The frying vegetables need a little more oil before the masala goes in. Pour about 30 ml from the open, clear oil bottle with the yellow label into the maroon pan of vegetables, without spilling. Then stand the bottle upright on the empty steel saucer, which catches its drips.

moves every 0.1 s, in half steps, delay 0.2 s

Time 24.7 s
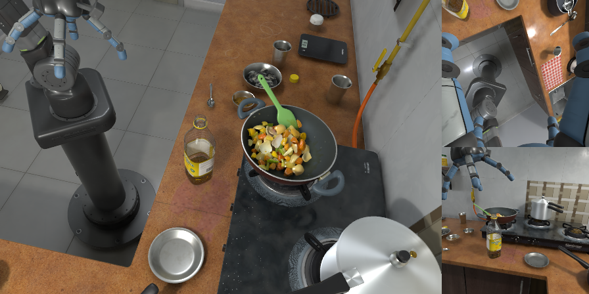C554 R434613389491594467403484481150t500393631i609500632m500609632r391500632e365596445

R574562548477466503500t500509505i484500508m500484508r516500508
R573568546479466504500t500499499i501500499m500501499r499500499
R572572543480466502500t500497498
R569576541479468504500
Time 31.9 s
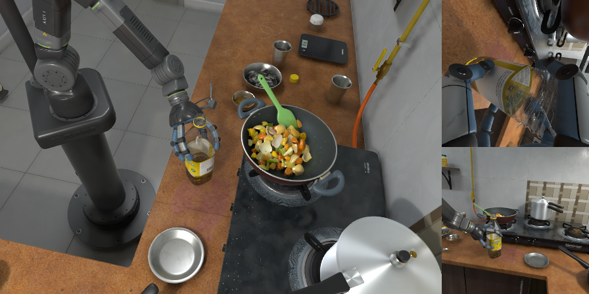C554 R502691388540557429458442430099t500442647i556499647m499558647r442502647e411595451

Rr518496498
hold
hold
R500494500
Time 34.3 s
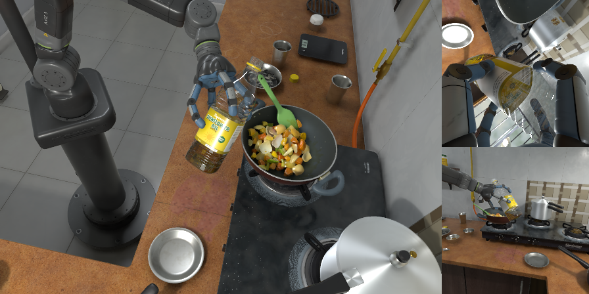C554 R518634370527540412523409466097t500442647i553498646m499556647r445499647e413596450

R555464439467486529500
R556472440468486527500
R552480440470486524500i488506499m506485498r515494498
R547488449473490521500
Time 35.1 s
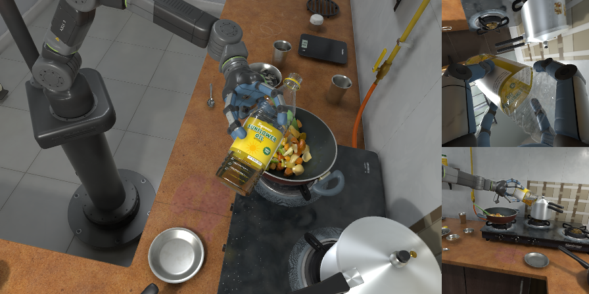C554 R535624352531517407553415502097t500442647i553498646m500555647r445499647e431604446

hold
hold
hold
R499500502497498505500
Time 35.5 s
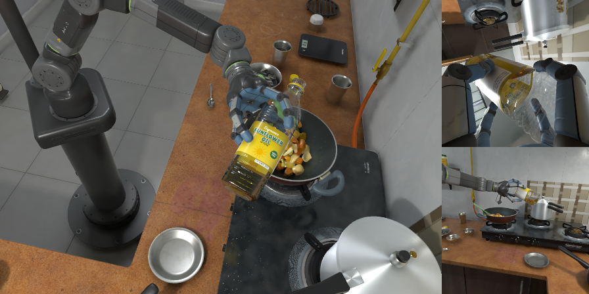C554 R537624350532515406555417506097t500442647i553498646m500555647r445499647e433606445

R501502503494498510500
R502504501486498515500
R502508501479500516500
R502510501475500515500
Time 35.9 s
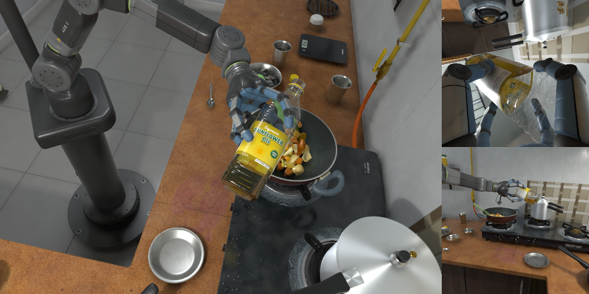C554 R537624350532514406558419508097t500442647i553498646m500555647r445499647e433606445

R502512501472500516500
R502510501475500515500
R502508501476500514500
R502508501481500512500t500517498i479502497m500478497r521501497
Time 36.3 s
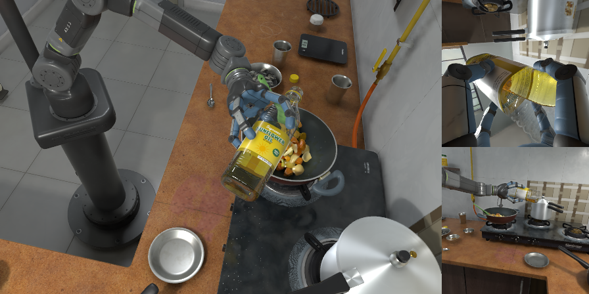C554 R537626350532504405565426519097t500442647i553498646m500555647r445499647e435607447

R502506501485500510500
R500504500489500507500
R500502500490500506500
R500502500
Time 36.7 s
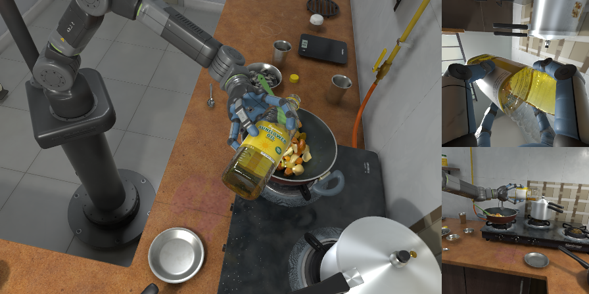C554 R537627350532496405570433526095t500444646i553498646m499555647r446501647e437608448

R502502501495500501500t500517499i479502497m501478497r522499497
hold
hold
hold
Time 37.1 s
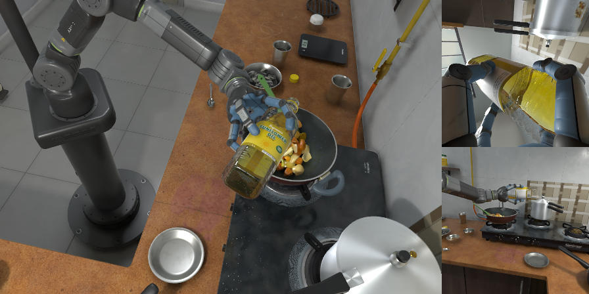C554 R537627350532492406571436529093t500445647i553498646m499554647r447502647e438609449

hold
hold
hold
hold
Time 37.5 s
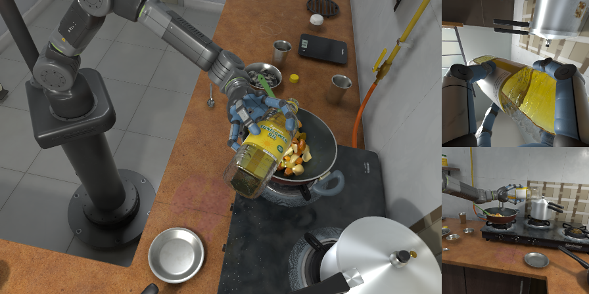C554 R537627350532492406571436529092t500445647i553497646m499554647r447503647e438609449

hold
hold
hold
hold
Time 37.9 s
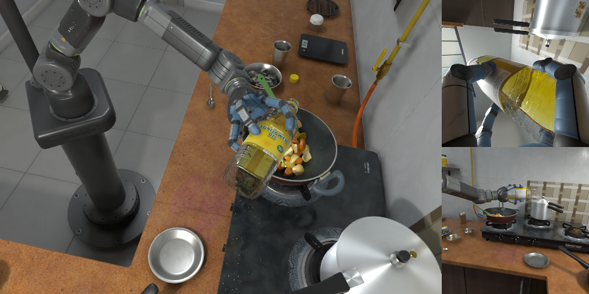C554 R537627350532492406571436529092t500445647i553497646m499554647r447503647e438609449

hold
hold
hold
hold
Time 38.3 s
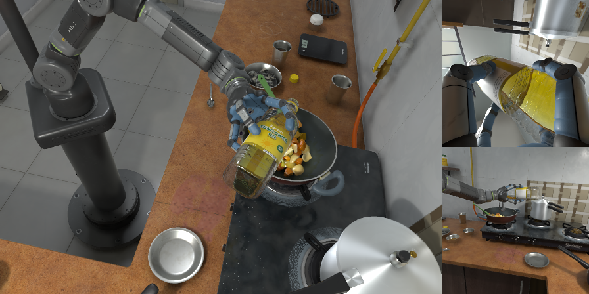C554 R537627350532492406571436529092t500445647i553497646m499554647r447503647e438609449

hold
hold
hold
hold
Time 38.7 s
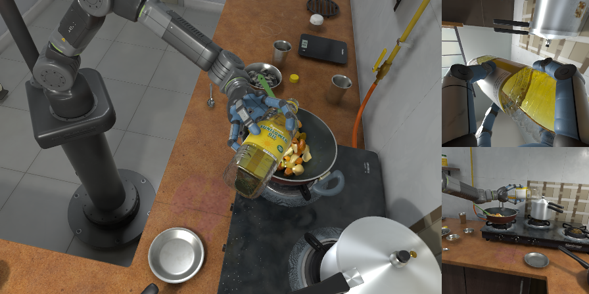C554 R537627350532492406571436529092t500445647i553497646m499554647r447503647e438609449

hold
hold
hold
hold
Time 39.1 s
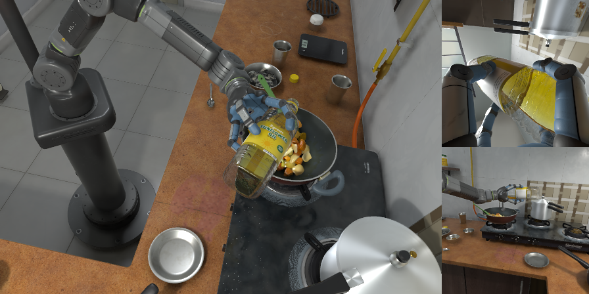C554 R537627350532492406571436529092t500445647i553497646m499554647r447503647e438609449

R498498499505502499500
R498498499511506493500
R497496498522510487500
R493498496529514482500
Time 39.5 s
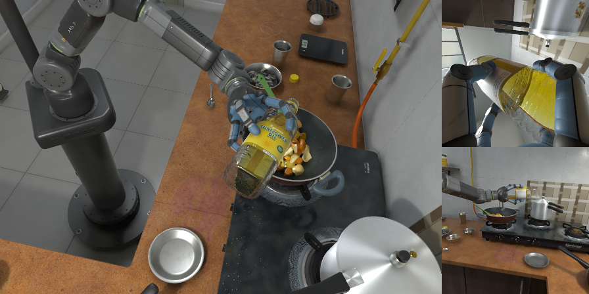C554 R537627350531493405571435528092t500445647i553497646m499554647r447503647e438609449

R487498490535516476500
R484500488536516475500
R479502485535516472500
R474504485534516474500
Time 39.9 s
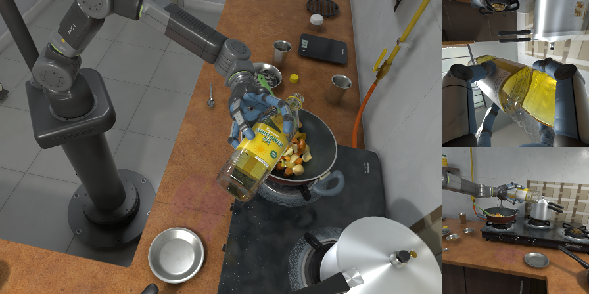C554 R536627349524506403565424511092t500445647i553497646m499554647r447503647e438609447

R469506482532516473500
R467510478532516473500
R461512475532516470500
R460516474532516470500
